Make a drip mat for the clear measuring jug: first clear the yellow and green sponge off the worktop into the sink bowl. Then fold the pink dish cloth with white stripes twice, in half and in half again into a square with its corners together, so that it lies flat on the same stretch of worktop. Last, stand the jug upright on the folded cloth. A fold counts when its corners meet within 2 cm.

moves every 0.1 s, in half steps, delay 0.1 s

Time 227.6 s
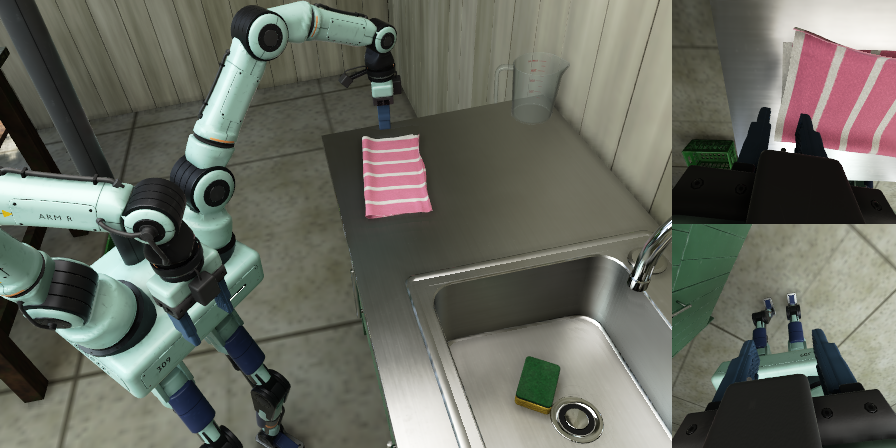C542 R430662374500600501441501419059e356592376 L507692547500600501500501400029e449607508

hold
hold
R500500500
L499502501500500500503
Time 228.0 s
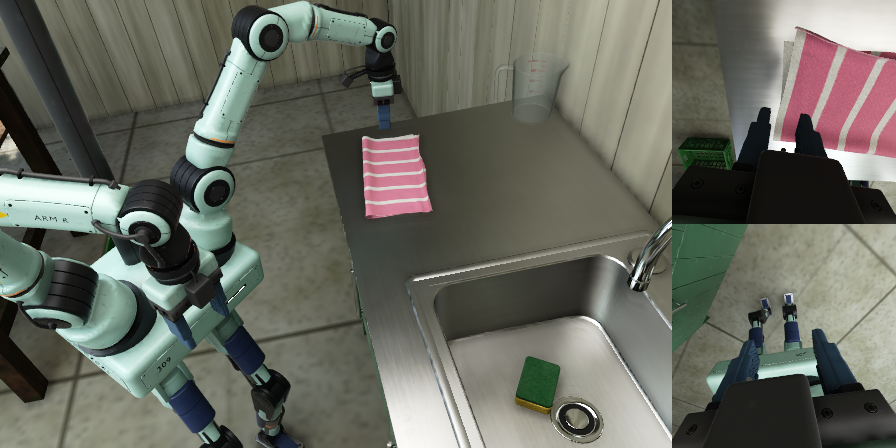C542 R430662374500600500441500419059e356592376 L507692547500600500501500400031e449607508

L500510506
L500522511
L500540520
L500552525
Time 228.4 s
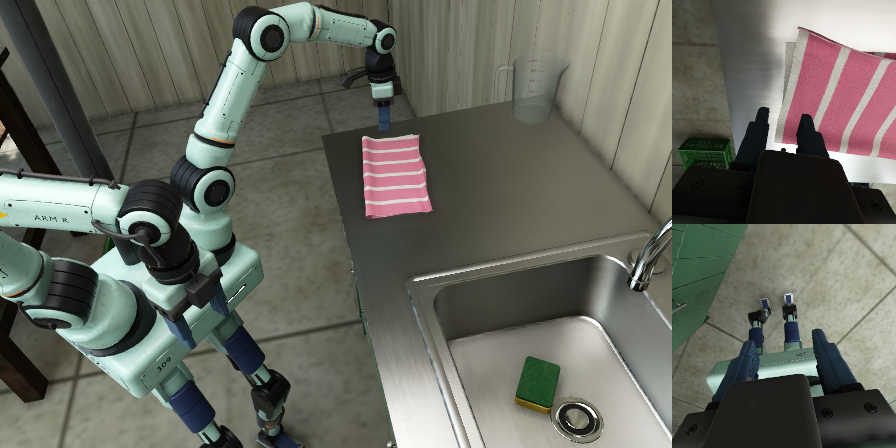C542 R430662374500600500441500419059e356592376 L507694548500600500501500400032e450608509

L500554525
L500548520500500500503
L500536511
L501524504
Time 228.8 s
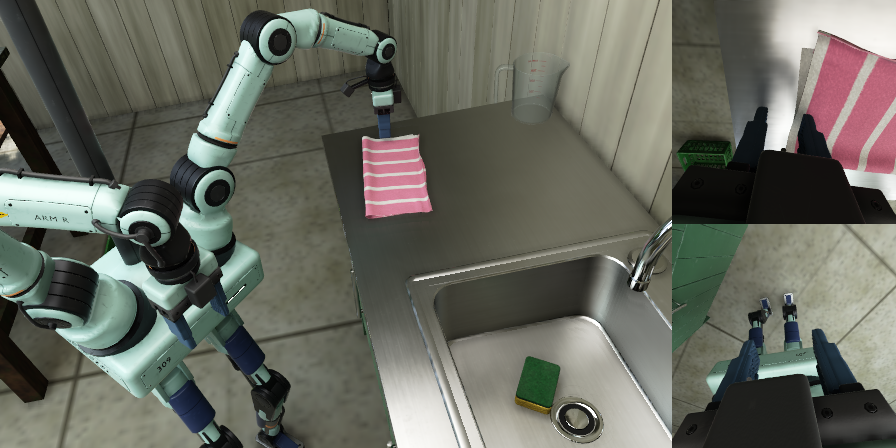C542 R430662374500600500441500419059e356592376 L507702552500600500501500400035e452612512

L500514500
hold
L497504500
L493502501
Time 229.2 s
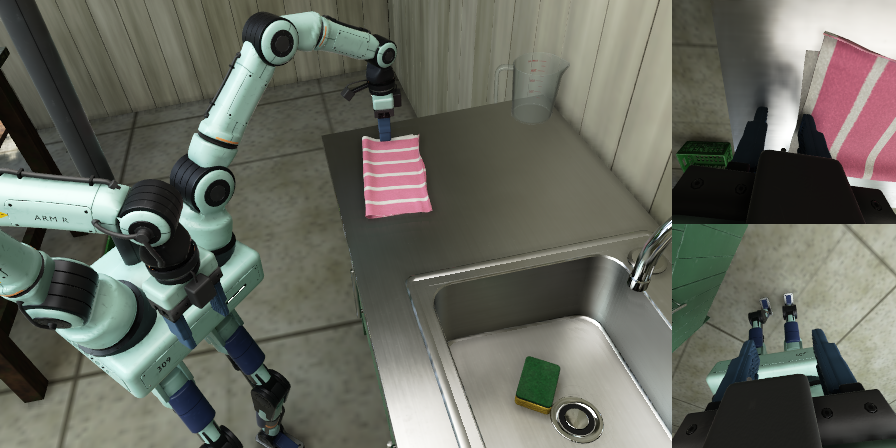C542 R430662374500600500441500419059e356592376 L507703552500600500501500400035e452613512

L490502501
L487502501
L486502500
L487502501
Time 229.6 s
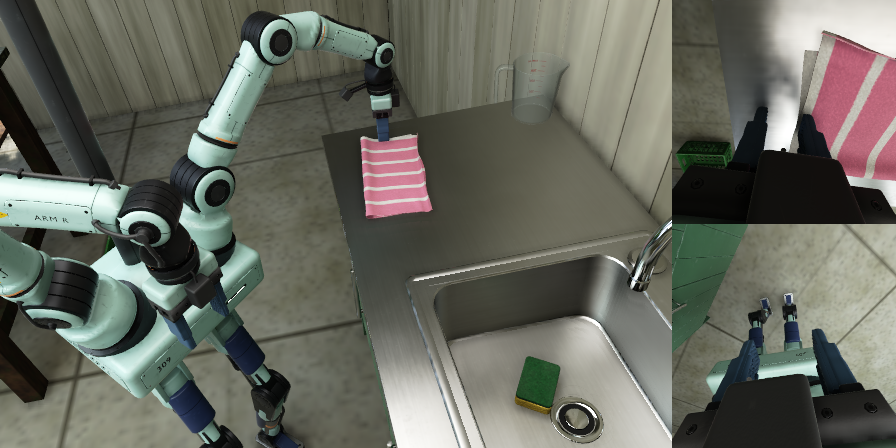C542 R430662374500600500441500419059e356592376 L505704552500600500501500400035e451612512

L490502501
L496500501
L497494500
L500484497
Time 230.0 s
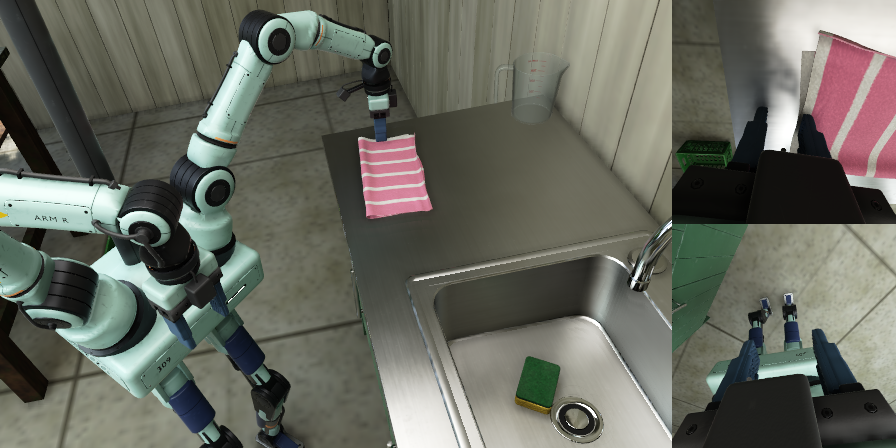C542 R430662374500600500441500419059e356592376 L504703552500600500501500400035e451611512

L509476486497500500500
L517472475494500500500
L523476466492500500500
L526480466492500500500
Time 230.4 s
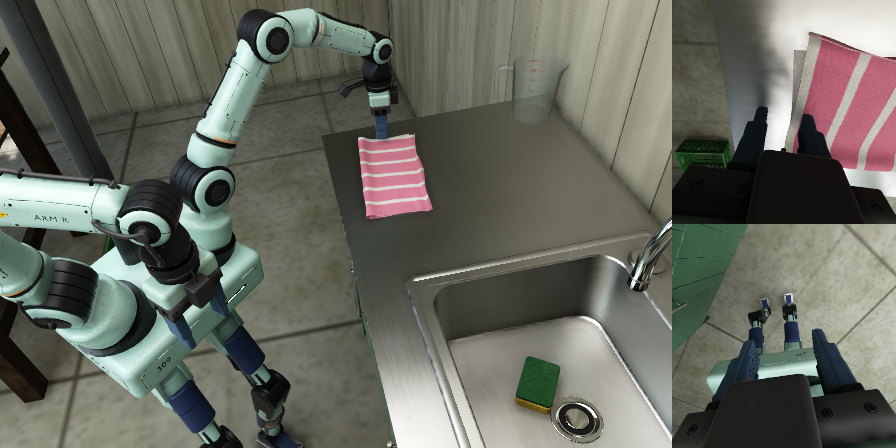C542 R430662374500600500441500419059e356592376 L506700549500600498501498400035e451610510

L520488475
hold
hold
hold
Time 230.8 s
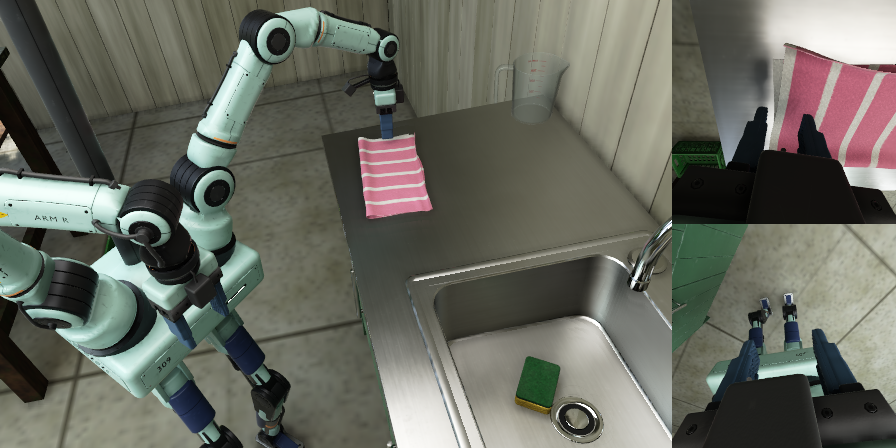C542 R430662374500600500441500419059e356592376 L509698546500600495501495400035e451611510

hold
L507506501506500500497
L516512504511500500495
L521520504517500500500
L523526506517500500500
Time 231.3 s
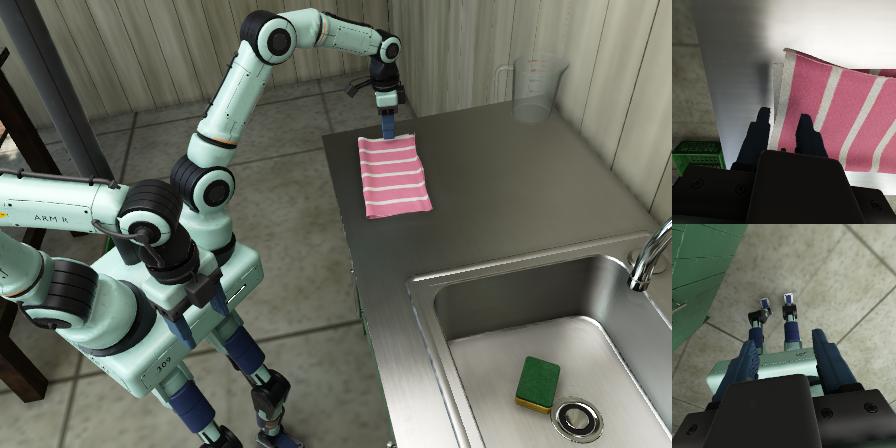C542 R430662374500600500441500419059e356592376 L510700546500600499501499400030e452611510

L518524504514500500500e508510503
L511520503
hold
L501506501501500499492
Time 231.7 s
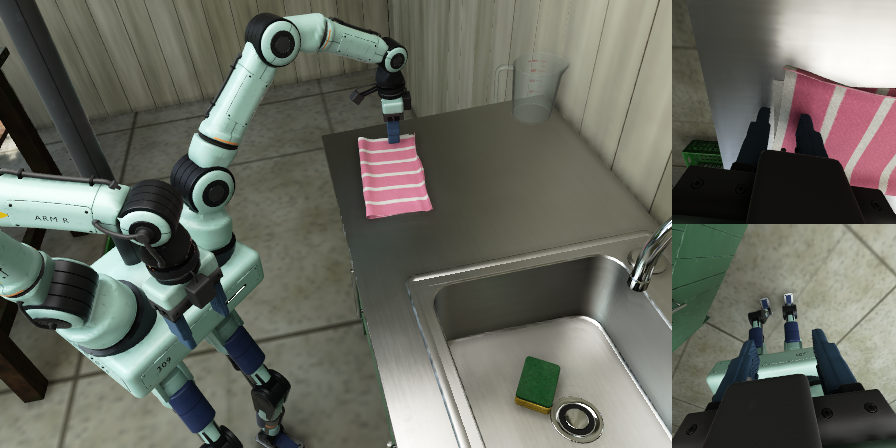C542 R430662374500600500441500419059e355593376 L512703547500600505501505400028e454612510

L500502497501500499500
L500502494503500500493
L500500492
L499500490503500500493
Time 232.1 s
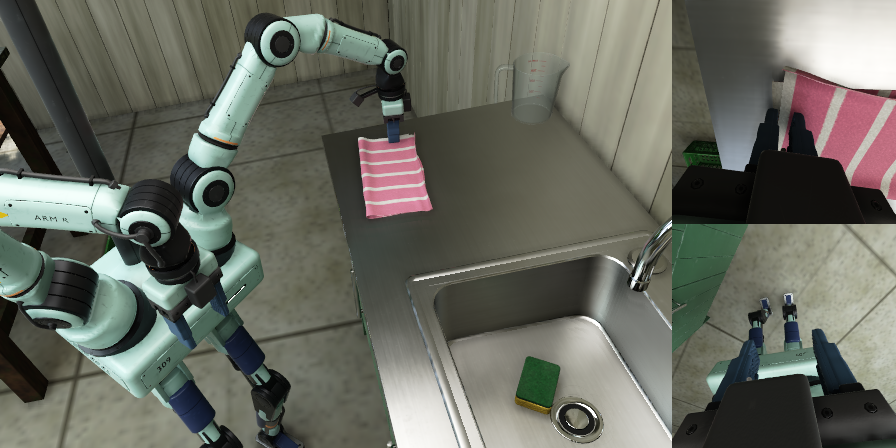C542 R430662374500600500441500419059e356593376 L512703546500600506501506400015e453612510

L499500490503500500500
L500500489503500500495
L500500489503500500500
L499506490
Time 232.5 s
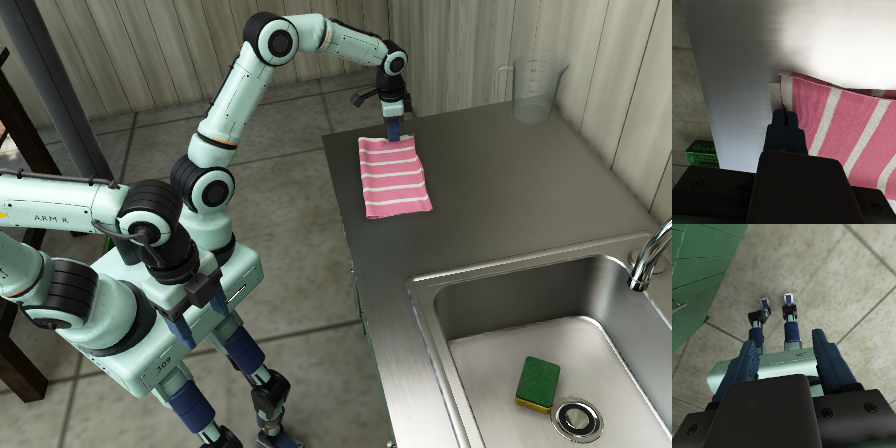C542 R430662374500600500441500419059e356593376 L512703545500600508501508400002e453611509

L499504493503500500500
L500502494500500500500
L497494494494500500500
L494482491486500500500
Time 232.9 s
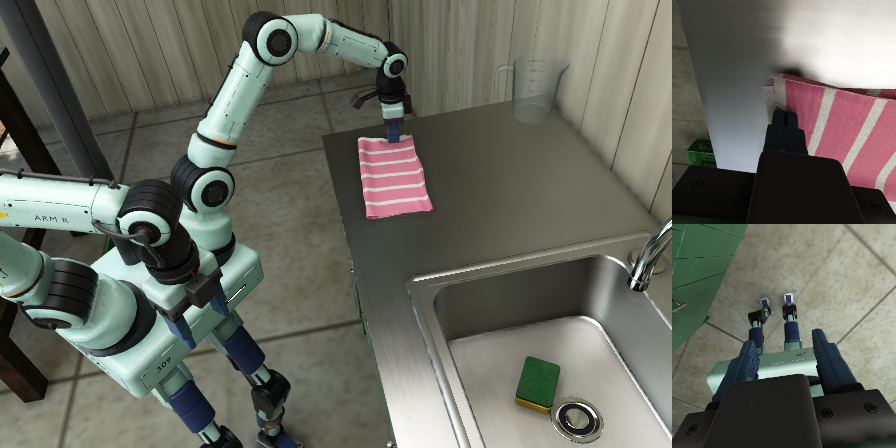C542 R430662374500600500441500419059e356593376 L512702544500600508502508400002e453611508

L487464487480500500500
L479450481475500500500
L475448480477500500500
L475454480480500500500
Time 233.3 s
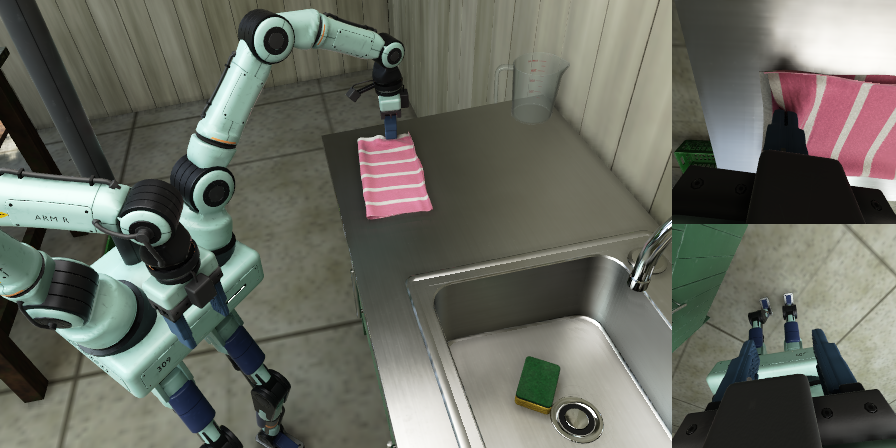C542 R430662374500600500441500419059e356593376 L509696541500600496502496400002e450609508

L482470487486500500500
R500500500
hold
hold
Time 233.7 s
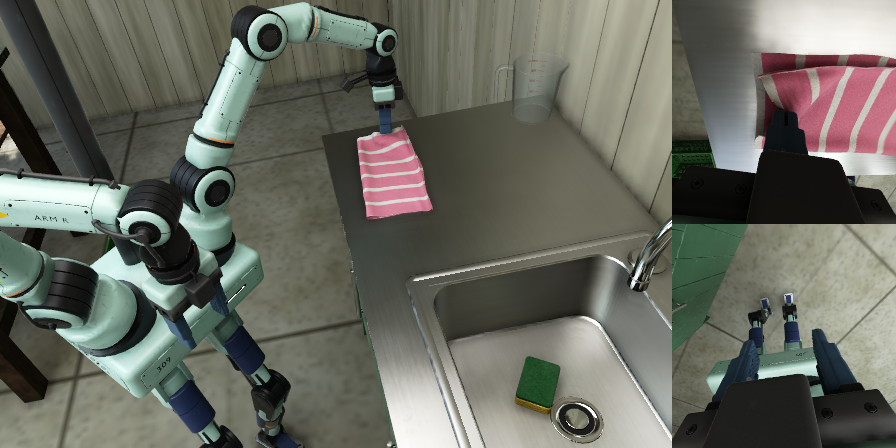C542 R430662374500600500441500419059e356593376 L507693540500600492501492400002e448607508

hold
L492494497
L480488497
L465480495
L452474494
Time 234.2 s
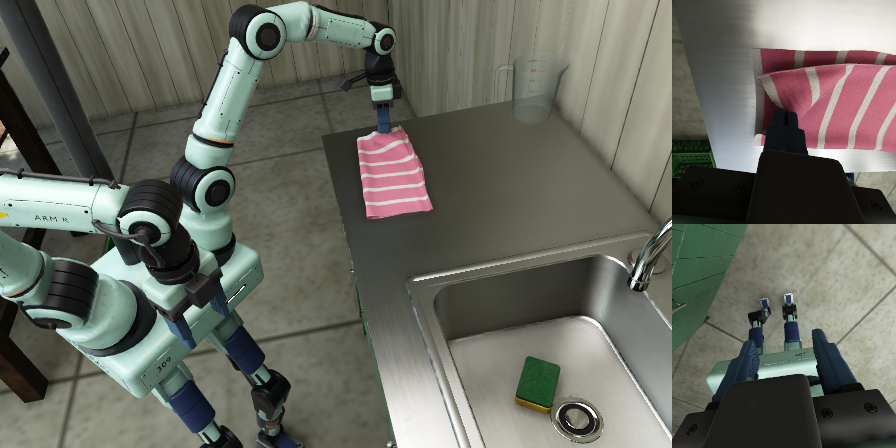C542 R430662374500600500441500419059e355593376 L505691540500600491502491400002e447605506

L452474494
L459478492
L473486495
hold
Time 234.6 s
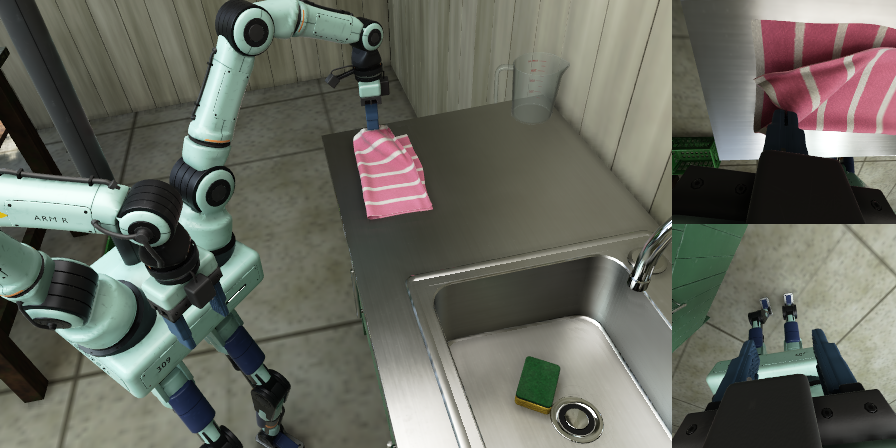C542 R430662374500600500441500419059e355593376 L499688538500600491501491400002e442601503

hold
hold
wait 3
L508508503501500501500
L518516507503500500500
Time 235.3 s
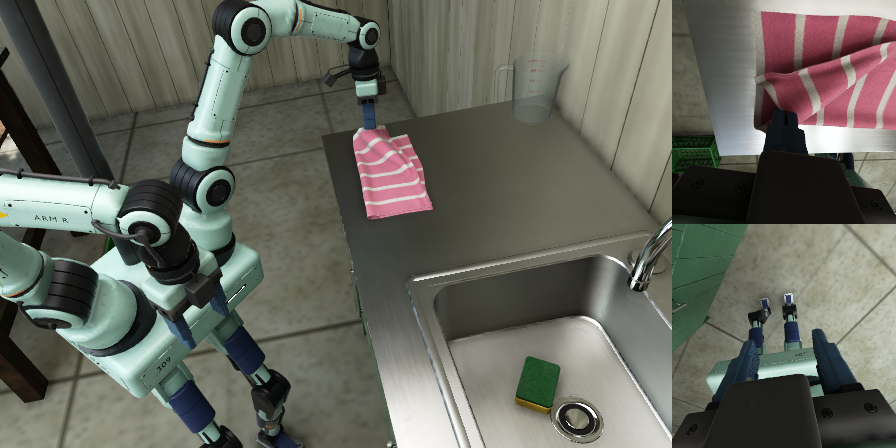C542 R430662374500600500441500419059e355593376 L498688539500600492502492400002e442601503

L532530516506500500500
L541540522508500500500
L544548525514500500500
L541552525518500499500
